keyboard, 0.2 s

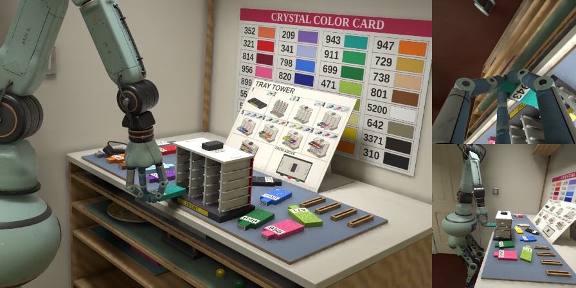R -147 477 1240, 9 99 8, 70 -12 71, 13, tips 0 -9 142, 16 5 145, -18 6 146. Base. Camera 527, 1 26 97, 100 -5 0

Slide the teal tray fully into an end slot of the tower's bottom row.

> d5 w1 x13 index -1 0 0
